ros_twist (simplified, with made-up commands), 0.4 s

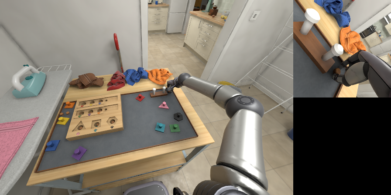R 643 -299 873, 3 0 -100, 100 9 3, 7, tips 13 25 105, 13 52 105, 6 37 62, -8 34 56. Base. Head -12 47. Camera 129 -19 1401, 67 -15 -73, -21 -98 0

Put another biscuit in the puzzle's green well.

twist: {linear: {x: 0.000, y: -0.001, z: 0.025}, angular: {x: 0.00, y: -0.01, z: 0.01}}
gripper: {position: 0.000}
thumb: {thumb_x: 0.003, thumb_y: 0.007, thumb_z: -0.002}
index: {index_x: 0.002, index_y: -0.008, index_z: -0.002}
middle: {middle_x: 0.000, middle_y: 0.000, middle_z: -0.010}
ring: {ring_x: 0.000, ring_y: 0.000, ring_z: -0.006}
cmd_vel: {linear: {x: 0.000, y: 0.000}, angular: {z: 0.000}}
head: {pan: 0.00, tilt: 0.00}
